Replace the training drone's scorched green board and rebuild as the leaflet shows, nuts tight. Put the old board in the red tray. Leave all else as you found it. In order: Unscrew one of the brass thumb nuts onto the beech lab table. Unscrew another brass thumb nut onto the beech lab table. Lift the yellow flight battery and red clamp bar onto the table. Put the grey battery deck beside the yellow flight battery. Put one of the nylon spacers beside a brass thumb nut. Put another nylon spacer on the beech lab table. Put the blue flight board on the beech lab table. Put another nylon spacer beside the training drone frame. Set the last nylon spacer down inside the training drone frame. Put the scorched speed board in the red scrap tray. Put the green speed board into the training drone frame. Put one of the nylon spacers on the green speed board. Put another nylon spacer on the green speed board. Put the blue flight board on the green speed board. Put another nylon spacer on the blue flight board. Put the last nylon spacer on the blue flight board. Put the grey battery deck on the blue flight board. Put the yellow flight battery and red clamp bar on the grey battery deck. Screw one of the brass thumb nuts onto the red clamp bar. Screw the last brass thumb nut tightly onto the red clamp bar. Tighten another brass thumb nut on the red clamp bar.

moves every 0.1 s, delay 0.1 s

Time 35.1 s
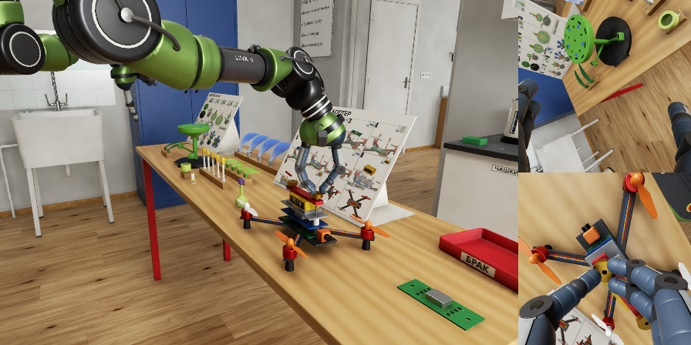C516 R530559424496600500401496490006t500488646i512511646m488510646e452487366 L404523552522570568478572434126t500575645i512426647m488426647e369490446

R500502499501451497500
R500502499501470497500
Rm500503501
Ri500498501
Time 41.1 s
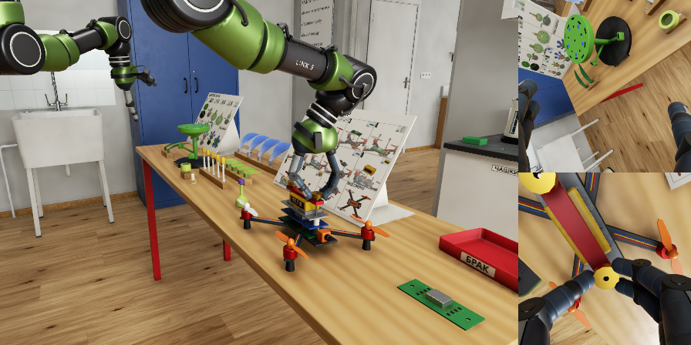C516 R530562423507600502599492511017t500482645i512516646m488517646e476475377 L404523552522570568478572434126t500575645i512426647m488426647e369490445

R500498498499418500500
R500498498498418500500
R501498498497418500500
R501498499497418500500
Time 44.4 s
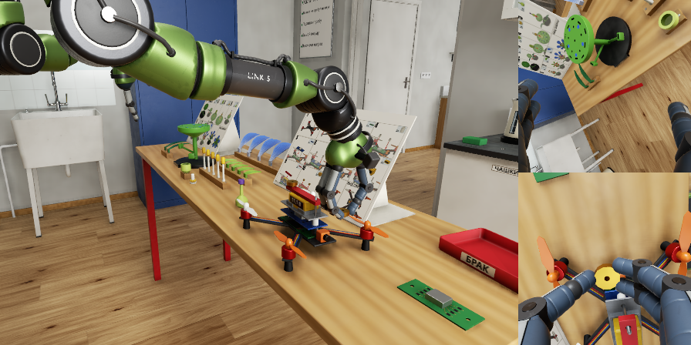C516 R543569406498600499405498469017t500483645i512516646m488517646e455487361 L404523552522570568478572434126t500575645i512426647m488426647e369490446

R522549466500511500500
R517546474500509500500
R510539483
R505530490
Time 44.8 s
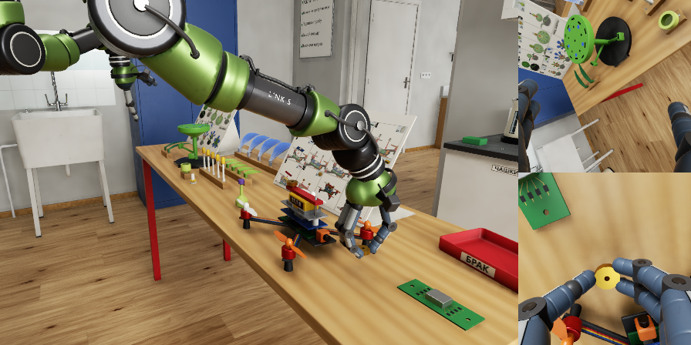C516 R549582398497600500402497478017t500483645i512516646m488517646e463484363 L404523552522570568478572434126t500575645i512426647m488426647e369490446

R502523495
R500517498
hold
hold
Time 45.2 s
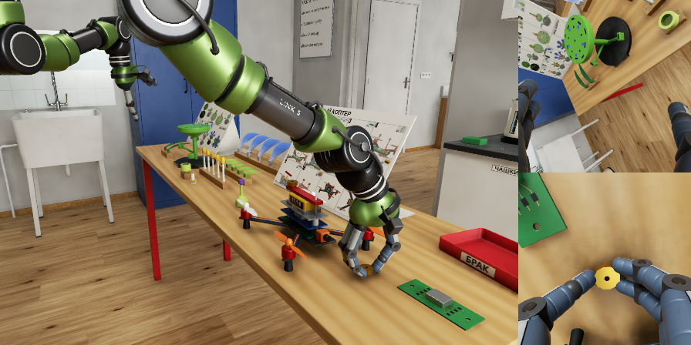C516 R550590396498600499402497480017t500483645i512516646m488517646e471481365 L404523552522570568478572434126t500575645i512426647m488426647e369490446

hold
hold
hold
R498502499t500505499i500495499m500494498
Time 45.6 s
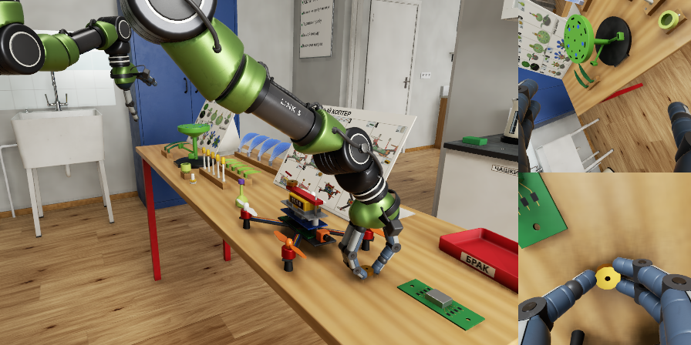C516 R550590396498600500402498480016t500484644i512517646m488518646e472480366 L404523552522570568478572434126t500575645i512426647m488426647e369490446

Rt500501500i500498500m500498500
Rt500499500i500501500m500501500
Rt500497500i500502500m500502500
Rt500496500i500503500m500503500
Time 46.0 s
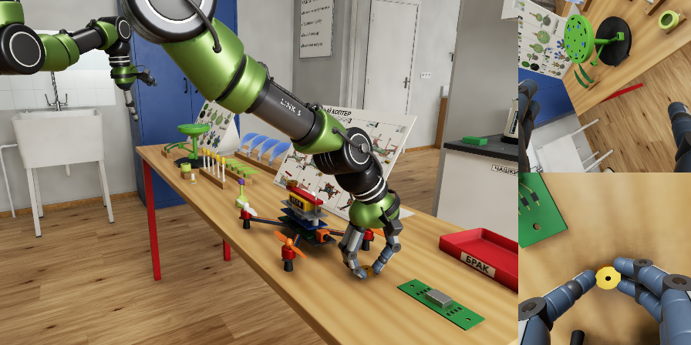C516 R550590396498600500402498480018t500483644i512518646m488519646e472480366 L404523552522570568478572434126t500575645i512426647m488426647e369490446

Rt500495501i500504500m500504500
R498501499t500490501i500508500m500508500
Rt500488502i500509501m500509501
Rt500487502i500509501m500508501
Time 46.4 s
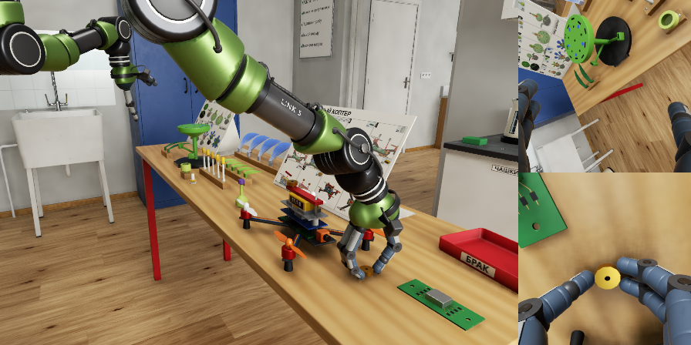C516 R550590396498600500402498480026t500480644i512522646m488524646e472480366 L404523552522570568478572434126t500575645i512426647m488426647e369490446

Rt500488502m500506501
Rt500490502i500504501
R499500499t500495502i500501501m500500501
R499498499t500501500i500498499m500497499
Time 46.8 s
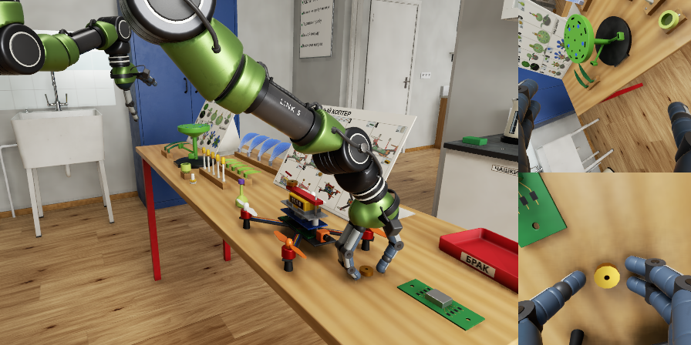C516 R550590396498600500402498480040t500472645i512529647m488530647e472480366 L403523552522570568478572434126t500575645i512426647m488426647e369490446

R499492499t500507499i500494499m500493499
R499482499500502500500t500511497i500491498m500491498
R497467502500510500500t500510497i500492498m500492498
R494456506500521500500t500495502i500502501m500502501
